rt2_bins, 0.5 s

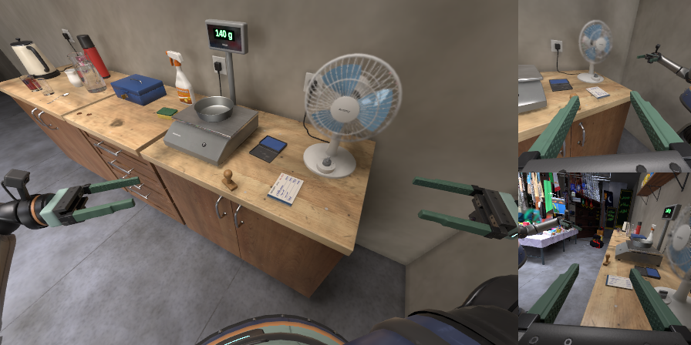R 254 -415 1092, 62 78 -7, 79 -62 2, 80. L 460 179 1070, 9 -99 -7, -97 -10 24, 80. Camera 117 -23 1412, 67 -19 -72, -28 -96 0

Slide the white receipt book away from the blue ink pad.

0 147 149 111 119 144 111 155 128 128 128 128 128 128 0
